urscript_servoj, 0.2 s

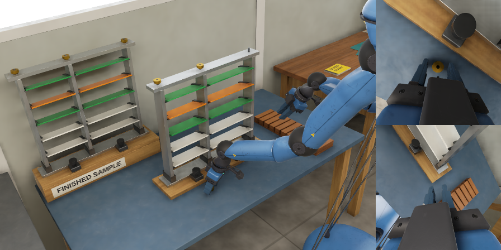R joints 3 -24 129 0 -68 -43, 414 -233 202, 59 -3 -80, 51 -76 41, 20. L joints -10 23 49 -1 -52 4, 614 126 18, 34 -4 -94, -12 -99 0, 50. Torso joints 679. Base. Camera 117 1239 1074, 39 -76 -52, -90 -42 -7
servoj([0.0491, -0.4223, 2.2502, -0.0036, -1.1922, -0.7513]) # right
rq_move(200) # right
servoj([-0.1741, 0.4006, 0.8488, -0.0240, -0.9010, 0.0694]) # left
rq_move(119) # left
set_torso([0.679])
set_base([0.000, 0.000, 0.0000])

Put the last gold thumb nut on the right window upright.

servoj([-0.1741, 0.4016, 0.8461, -0.0240, -0.8994, 0.0694]) # left
rq_move(228) # left
set_base([0.000, 0.000, -0.0001])
